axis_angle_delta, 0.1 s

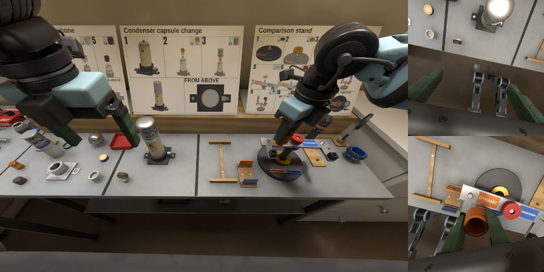R 475 -217 180, 0 1 -100, 50 -87 -1, 35. L 384 200 261, 0 0 -100, 0 -100 0, 110. Base. Head 1 49. Camera 218 2 465, 66 1 -75, 2 -100 0

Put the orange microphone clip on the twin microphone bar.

right position: 2.4 2.0 -0.5; rotation: 0.00 -0.14 0.99 3.5; gripper: 0.0
left position: -0.1 -0.1 0.0
head: 0.1 -0.1
